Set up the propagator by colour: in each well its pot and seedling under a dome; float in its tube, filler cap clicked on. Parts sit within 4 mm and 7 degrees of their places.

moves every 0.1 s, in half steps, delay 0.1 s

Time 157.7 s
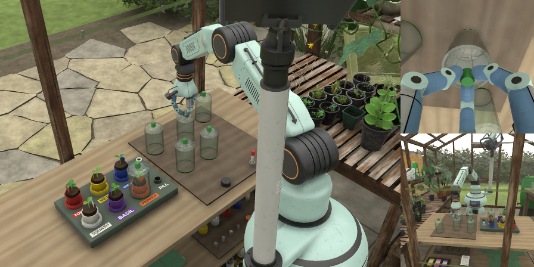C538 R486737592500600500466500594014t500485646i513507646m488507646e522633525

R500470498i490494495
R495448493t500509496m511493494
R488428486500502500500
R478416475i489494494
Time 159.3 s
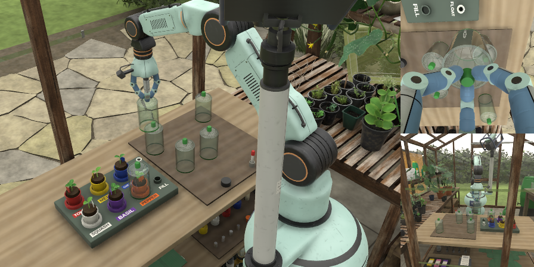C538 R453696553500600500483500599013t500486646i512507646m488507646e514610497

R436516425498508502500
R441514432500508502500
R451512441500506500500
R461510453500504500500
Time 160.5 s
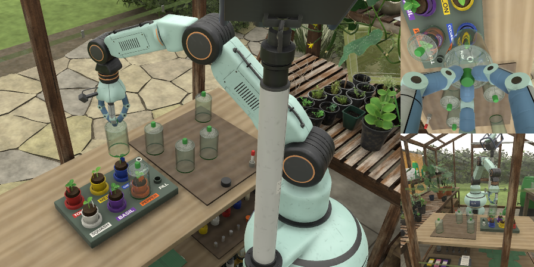C538 R431702529500600500492500600013t500486646i512507646m488507646e503614488

R500546500500502500500
R502556500
R502560500
R500560500
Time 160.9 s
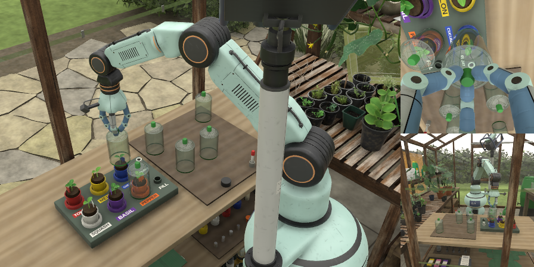C538 R431712528500600500493500600013t500486646i512507646m488507646e501617489

R500560500
R500552500
R500540500
R500530500
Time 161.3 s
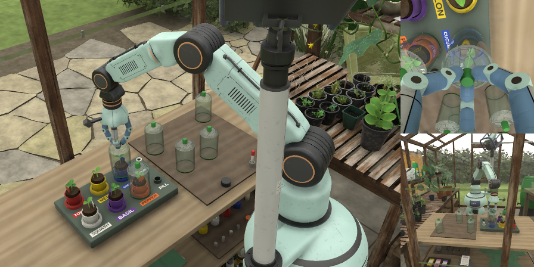C538 R431725528500600500493500600013t500486646i512507646m488507646e498622491

R500522500
R500510500
hold
hold
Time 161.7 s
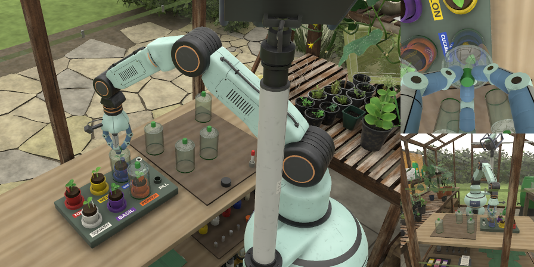C538 R431730528500600500493500600013t500486646i512507646m488507646e497624492

R500500500t500508496i491495495m510494494
Rt500503499i497498499m503498499
Rt500499500i501501500m499500500
Rt500497500i503502500m497501500
Rt500495500i504502500m496502500
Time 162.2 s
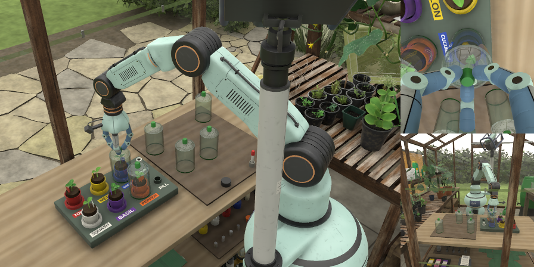C538 R431730528500600500493500600016t500484647i514508646m486508647e497624492

Rt500494500i505503500m495503500
Rt500496500i503502500
Rm498501500
hold
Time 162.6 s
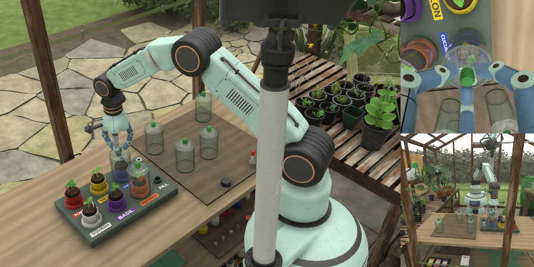C538 R431730528500600500493500600027t500478647i518511646m481511647e497624492

hold
R500480500
R503458504
R511446519
R520448539
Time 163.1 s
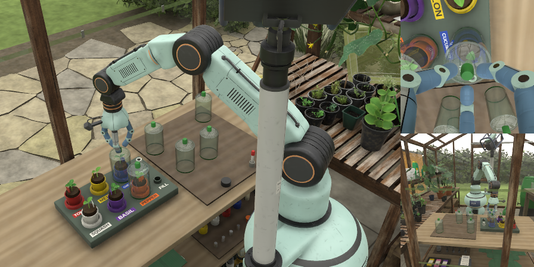C538 R432726529500600500493500600027t500478646i518511646m481510647e498622491

R532472566
R545500586
R551516595
R551518597
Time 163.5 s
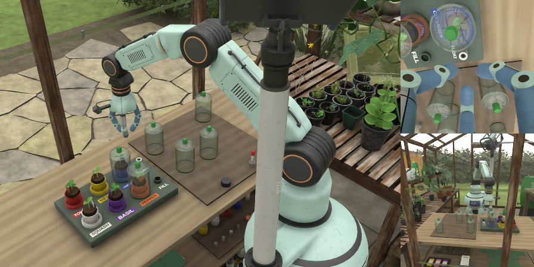C538 R439719542500600500493500600027t500478646i518511646m481510647e503620497

R551520593
R548524588
R540522577
R532518562
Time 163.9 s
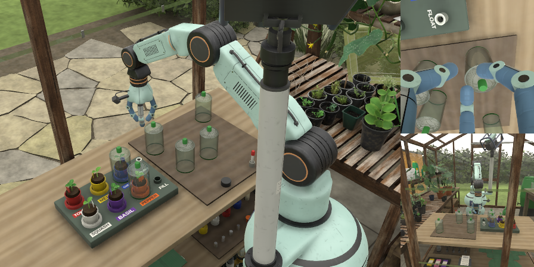C538 R450724562500600500493500600027t500478646i518511646m481510647e507626508

R525514547
R519510532
R511504517
R503500506
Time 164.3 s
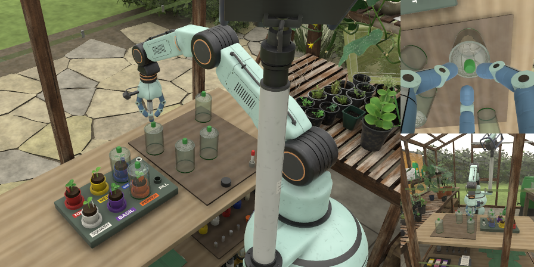C538 R456727573500600500493500600027t500478646i518511646m481510647e509631513

hold
hold
R500514500
R500526502
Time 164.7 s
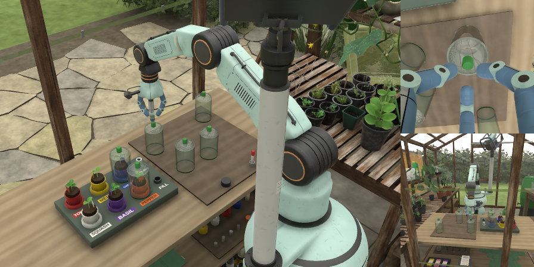C538 R456727574500600500493500600027t500478646i518511646m481510647e509631514

R498534502
R498536500
R500530500
R500522500
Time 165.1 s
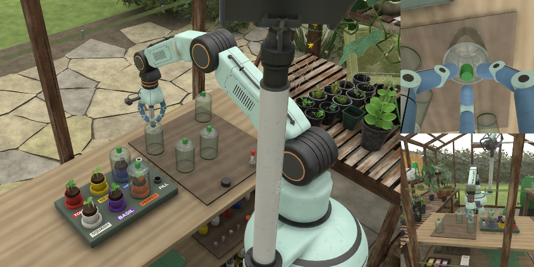C538 R456735574500600500493500600027t500478646i518511646m481510647e508635515

R500512500
hold
hold
Rt500505500i497498500m505498500
hold
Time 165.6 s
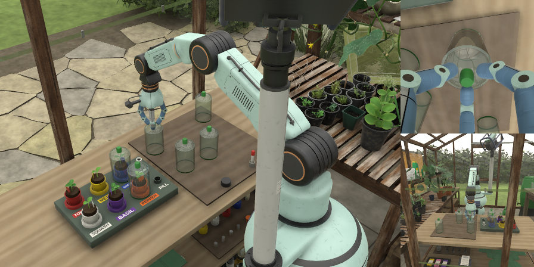C538 R456737574500600500493500600027t500479646i518511646m481510647e507636516

Rt500505500m505498500
Rt500505500i497498500m504497500
Ri497498501m503498500
Rt500499500i497498501m501499500
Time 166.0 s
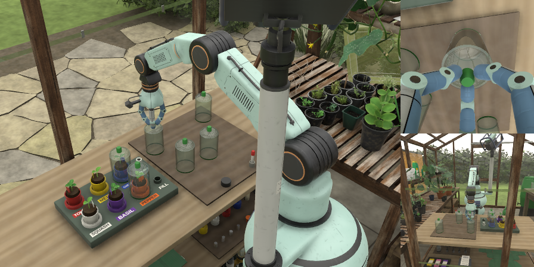C538 R456737574500600500493500600017t500485647i515509646m486508647e507636516

Rt500503498i497498498m505497497
Rt500507496i494496495m509494494
Rt500507497i495497496m508495495
Rt500507497i493497496m508495495
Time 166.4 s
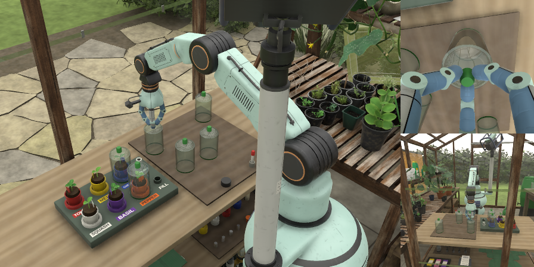C538 R456737574500600500493500600014t500485646i514507646m488507646e507636516

Rt500507497
Ri492496496m508494496
hold
R500496500
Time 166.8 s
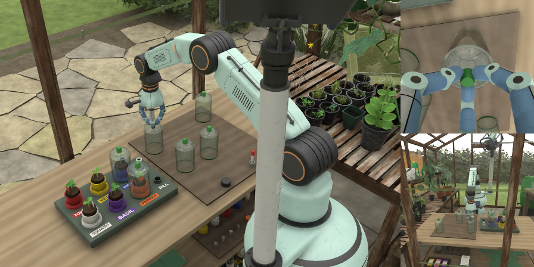C538 R456737574500600500493500600014t500486646i513508646m488508646e507636516

R500480500
R498462498
R492444487
R484432474
